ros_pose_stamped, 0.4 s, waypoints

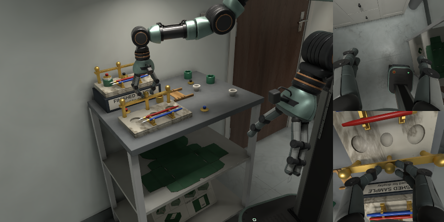R 592 -356 104, 0 -1 -100, 99 16 0, 29, tips 0 -24 145, 12 22 146, -12 22 147. L 431 241 172, 42 0 -91, 0 -100 0, 126, tips 0 75 145, 12 -74 147, -12 -74 147. Base. Camera 782 636 534, -24 -85 -46, -95 30 -6
right_pose: {position: {x: 0.5916, y: -0.3565, z: 0.1035}, orientation: {x: 0.647, y: 0.763, z: -0.003, w: 0.001}}
right_gripper: {position: 0.0290}
right_thumb: {thumb_x: 0.0000, thumb_y: -0.0239, thumb_z: 0.1453}
right_index: {index_x: 0.0115, index_y: 0.0222, index_z: 0.1463}
right_middle: {middle_x: -0.0115, middle_y: 0.0223, middle_z: 0.1466}
left_pose: {position: {x: 0.4309, y: 0.2406, z: 0.1716}, orientation: {x: 0.977, y: 0.000, z: 0.215, w: 0.001}}
left_gripper: {position: 0.1261}
left_thumb: {thumb_x: 0.0000, thumb_y: 0.0751, thumb_z: 0.1454}
left_index: {index_x: 0.0115, index_y: -0.0741, index_z: 0.1465}
left_middle: {middle_x: -0.0115, middle_y: -0.0741, middle_z: 0.1465}
base: {forward: 0.0000, left: 0.0000, turn_left: 0.000}

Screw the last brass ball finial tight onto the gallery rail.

right_pose: {position: {x: 0.5932, y: -0.3574, z: 0.1030}, orientation: {x: 0.233, y: 0.973, z: -0.003, w: 0.001}}
right_gripper: {position: 0.0294}
right_thumb: {thumb_x: 0.0000, thumb_y: -0.0243, thumb_z: 0.1450}
right_index: {index_x: 0.0115, index_y: 0.0223, index_z: 0.1462}
right_middle: {middle_x: -0.0115, middle_y: 0.0228, middle_z: 0.1465}
left_pose: {position: {x: 0.4308, y: 0.2407, z: 0.1716}, orientation: {x: 0.977, y: 0.000, z: 0.215, w: 0.002}}
base: {forward: -0.0001, left: 0.0001, turn_left: 0.000}
